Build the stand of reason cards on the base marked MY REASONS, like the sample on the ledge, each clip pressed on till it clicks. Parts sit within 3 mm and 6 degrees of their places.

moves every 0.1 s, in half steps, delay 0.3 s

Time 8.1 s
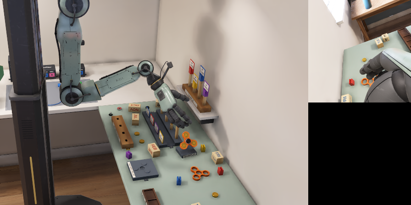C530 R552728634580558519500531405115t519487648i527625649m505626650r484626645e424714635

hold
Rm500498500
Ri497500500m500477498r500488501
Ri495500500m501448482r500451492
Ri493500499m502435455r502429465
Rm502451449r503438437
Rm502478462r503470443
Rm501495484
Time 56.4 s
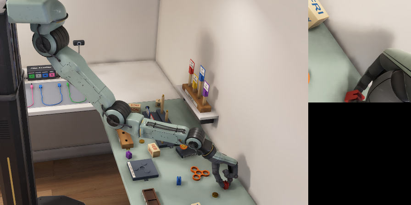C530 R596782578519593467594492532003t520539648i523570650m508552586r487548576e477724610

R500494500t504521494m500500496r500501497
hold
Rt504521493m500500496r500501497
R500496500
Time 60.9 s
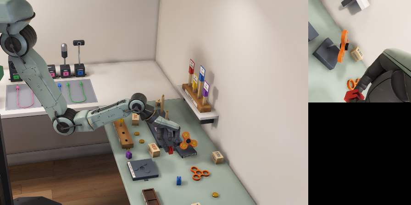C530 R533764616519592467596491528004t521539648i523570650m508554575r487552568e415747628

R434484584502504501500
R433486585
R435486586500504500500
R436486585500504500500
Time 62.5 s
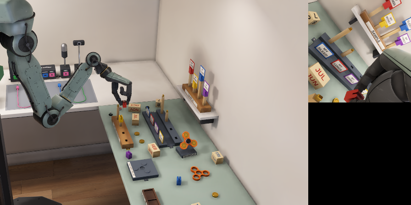C530 R478751687518592466598487517004t521539648i523570650m508554575r487552568e392752647

R497504505502500501500
R500500500
hold
hold
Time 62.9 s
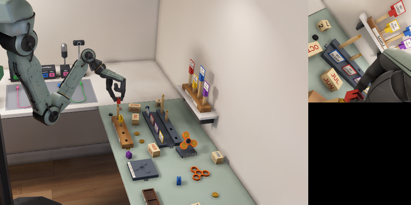C530 R472753696518592465598488516004t521539648i523570650m508554575r487552568e391752651

R500504500498494503500
R500510500497488505500
R500512500498486506500
R501510498
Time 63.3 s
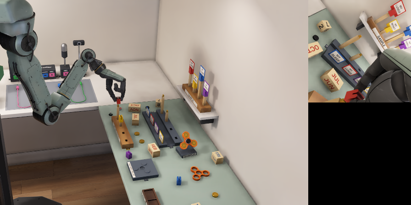C530 R472753696517592466598488516004t521539648i523570650m508554575r487552568e391752651

R501510498
R498510499
R497510501
R499510502
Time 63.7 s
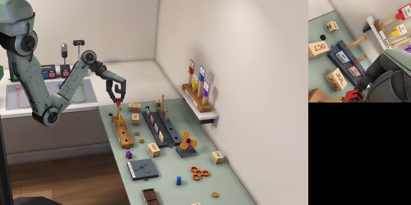C530 R472755696517592466597492524004t521539648i523570650m508554575r487552568e391752649

R502508501
hold
hold
Rt502518494i502480492
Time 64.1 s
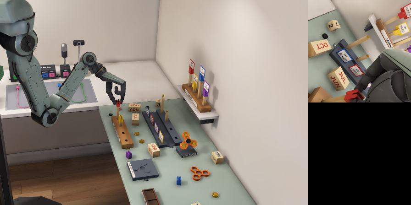C530 R472757696517592466597492524004t521539648i523570650m508554575r487552568e390753648

Rt501508498i501491497
Rt501500500i501500500
Rt500499500i501501500
hold
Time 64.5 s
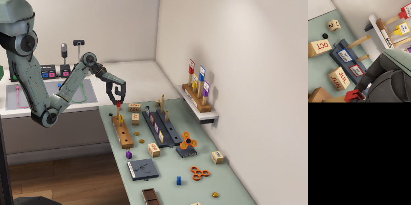C530 R472758696517592466597492524004t520539648i522570650m508554575r487552568e390753648

R500502500t500499500i500500499
Rt500498500i500501500
Rt501496500i500504500
hold
Rt500498500i499504500m500499503r500499503
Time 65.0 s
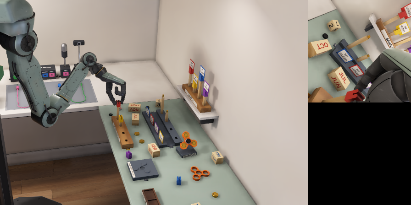C530 R472758696517592466597492524007t520537648i523572650m508554575r487552568e389753648

Rt499501500m500499507r500497507
R500492500504500501500i499501500r500497508
R500482500509498501500t499501501i499499500m499499511r500498509
R501474498512498503500t499503500i499495500
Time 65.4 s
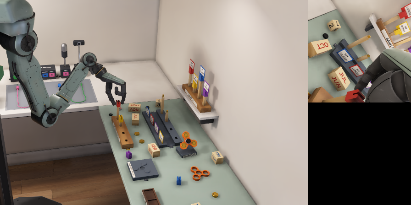C530 R472758696517592466597492524012t521533648i523576650m508554576r487552568e389753648

R501472498516500506500t500505500i500494500
R501480498512500503500t499506500i500494500
Rt500505500i501494500
R500502500t500504500i501494500
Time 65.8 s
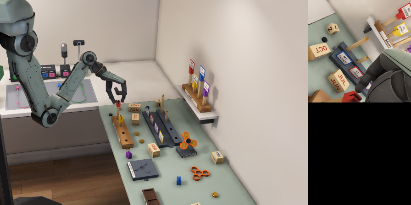C530 R472755696516594471597491525010t520535649i521576650m508552587r487548578e390753648

R500506500t500505500i501494500
R498514499t500505500i501494500
R498520499t500502500
R498528499t501505498i501492497r500500499
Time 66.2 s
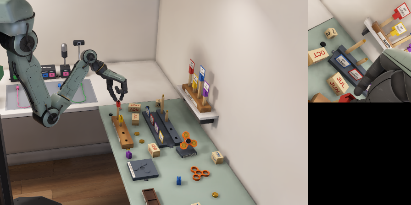C530 R472752696514596476597491524000t520541649i522568651m507552589r487548579e391752648

R498538499t502505498m501500498r500500498
R499542497m501500497
R499544497r500500498
R499546497
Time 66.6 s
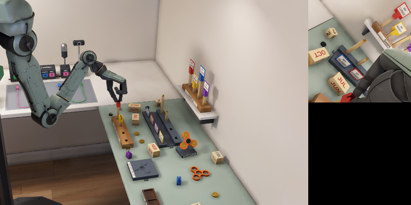C530 R472754696516596477597490524000t518543648i522567651m507552589r487549579e390753646

hold
hold
R502526497
R503510495
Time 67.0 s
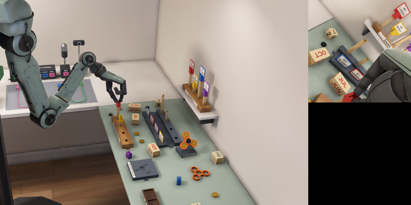C530 R471755697516596477597489524000t516545647i521570651m508552586r487549577e389753646

R505494496
R508478498501500503500t503505499m500500499r500500499
R527468503505500503500t502507499i501492498
R548466508509500504500t501503499
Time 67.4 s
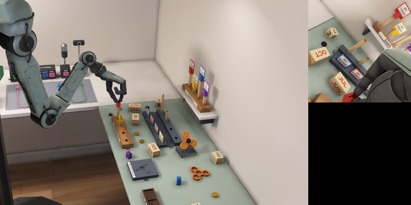C530 R471754697515596477597490524000t517544648i521569651m508552586r487549577e390753647

R572476512518502505500t501500500i500501500m500500501r500500501
R585488513529502507500t500493500i499509500m500500503r500500503
R583496512532502509500t500490501i498515501m499500504r500500504
R578498509532502509500t500490501i498514501
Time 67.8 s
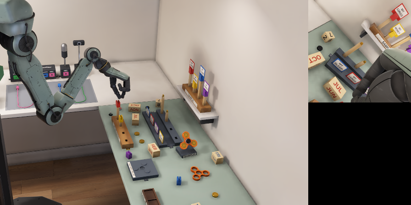C530 R477748697513597480597492524000t519546648i522562650m508552585r487549576e397751651

R574498508533502508500
R571498509533502508500
R572500512533502508500
R573500510533502508500
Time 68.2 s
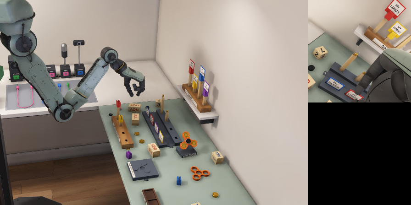C530 R495747701505600501598495521006t519538648i521574650m508552589r487548579e409747652

R574502511533502508500
R578502513533504508500
R577506515531504508500
R573512517526502505500
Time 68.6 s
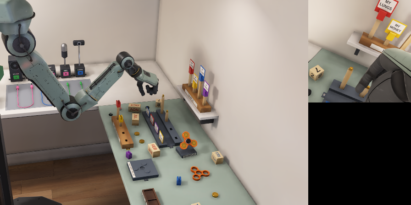C530 R512746705497596528598497518010t520535649i521577650m508552589r487549580e422742649

R555518518518502502500
R534520518511502502500
R514514512
hold
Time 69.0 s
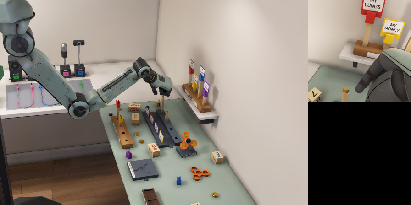C530 R527748708492589546599500517010t520535649i521577650m508552589r487549580e429738648

R499502502
hold
R499504502
R497520512499500497500
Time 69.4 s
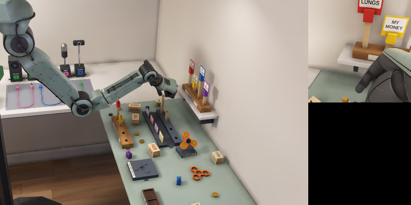C530 R531750711492586550599501516010t520535649i521577650m508552589r487549580e432736648

R496536521t500503500i500497500
R496540524t500506500i501494500
R497534522i501494500
R497526515t500505500i501494500
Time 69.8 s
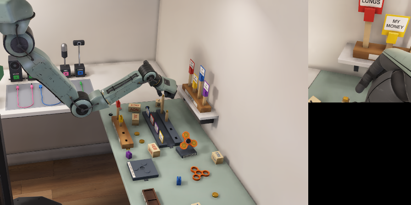C530 R531752712492587550599500516010t520535649i521577650m508552589r487549580e431737649

R496520509t500505500i501494500
R498510506i501494500
Rt500502500i500496500
Rt500506498i501492497m500500499r500500499
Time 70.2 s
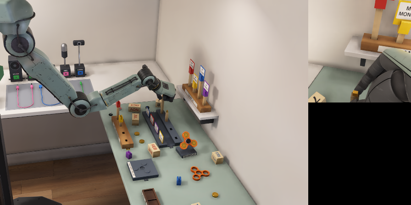C530 R530760716493587549599499516002t520541649i522571651m507552589r487549580e429738650

Rt501513495i502486494m501500496r500500496
Rt502519493i503482492
R500490500m500500496r500500496
R500478500m500500496r500500497
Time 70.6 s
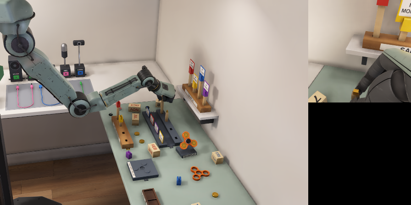C530 R530761717493587549599499516000t520542649i522567651m507552589r487549580e428738650

R500470500m500500496r500500497
R500468500m500500496r500500497
R500480500m500500496r500501497
R500492500
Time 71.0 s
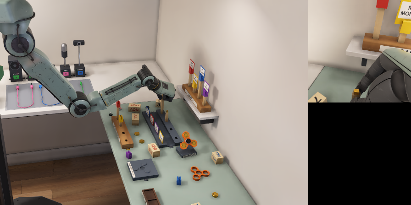C530 R530759717493587550599499516000t519543648i522566650m508552584r487549575e429738650

Rm500500497r500501497
Rm500501497r500501497
R500496500
R500474500
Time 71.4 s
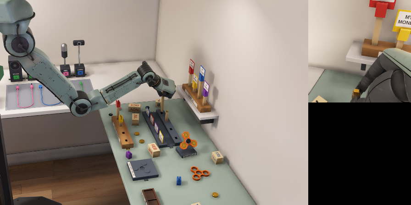C530 R530754717493587549599499516000t519543648i522566650m508553579r487549571e430737651

R496450495m500501499r500502499
R481438478
R461444457
R445468439
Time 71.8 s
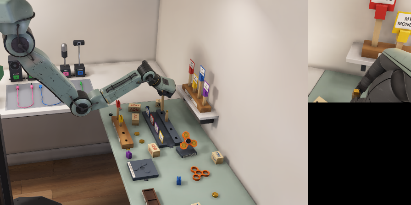C530 R530752717493587550599499516000t519543648i522566650m508554577r487550568e430736651

R435492425
R430506422501498503500
R431510420
R431512423
